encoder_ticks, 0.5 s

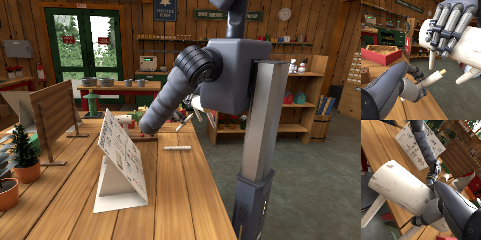R joints 19 60 -21 124 85 -76 -36, 394 -223 223, 2 -3 -100, 23 97 -3, 69, tips 15 6 125, 18 96 126, 5 84 126, -12 87 122, -28 102 103. L joints 37 7 -60 67 102 -48 -22, 432 -173 112, -56 -57 -60, -58 79 -20, 17, tips 15 -30 124, 24 -62 125, 7 -62 125, -10 -42 56, -22 -42 51. Torso joints 861. Base. Camera -374 806 562, 62 -72 -33, -75 -66 2
2261,2726,1811,3460,3019,1181,1642,69,15,6,125,18,96,126,5,84,126,-12,87,122,-28,102,103,2471,2126,1366,2815,3205,1498,1794,17,15,-30,124,24,-62,125,7,-62,125,-10,-42,56,-22,-42,51,861,0,0,2048

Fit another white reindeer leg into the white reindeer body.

2262,2726,1811,3461,3023,1178,1644,54,18,45,121,17,77,128,5,71,123,-12,81,121,-28,102,103,2401,2142,1433,2793,3311,1582,1948,3,16,-37,123,23,-59,124,6,-59,124,-11,-43,56,-21,-41,51,862,0,0,2048
